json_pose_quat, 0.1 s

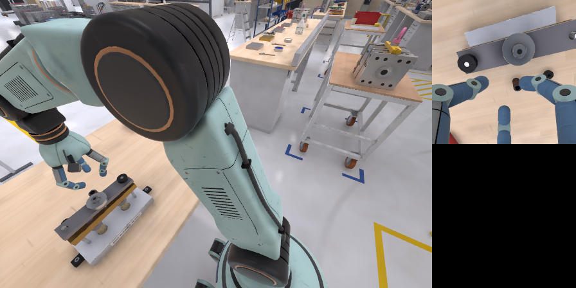R 454 27 1068, 0 0 -100, 78 62 0, 46, tips 0 -31 147, 27 16 146, -26 16 147. Base. Head -66 45. Camera 8 135 1467, 29 -65 -70, -92 -40 0
{"arm": {"position": [0.454, 0.027, 1.068], "rotation": [0.001, 0.434, 0.901, 0.001], "gripper": 0.046, "thumb": [0.000, -0.031, 0.147], "index": [0.027, 0.016, 0.146], "middle": [-0.026, 0.016, 0.147]}, "base": [0.000, 0.000, 0.000], "head": [-1.156, 0.777]}

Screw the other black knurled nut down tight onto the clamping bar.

{"arm": {"position": [0.495, 0.070, 1.055], "rotation": [0.002, 0.300, 0.954, 0.003], "middle": [-0.027, 0.016, 0.147]}}
